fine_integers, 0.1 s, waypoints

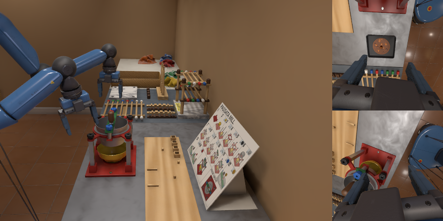R 448 -69 260, 17 8 -98, -90 -38 -19, 94. L 554 335 240, 0 0 -100, -97 25 0, 93. Base. Camera 553 -976 683, 21 90 -37, 98 -21 4
44834,-6881,26026,-24831,16440,-1544,9400,55389,33506,23962,19195,-24857,-40,9292,0,0,0

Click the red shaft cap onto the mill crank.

44799,-7215,25977,-24903,16427,-1603,9400,55428,33531,23858,19040,-24977,21,9292,5,24,-1
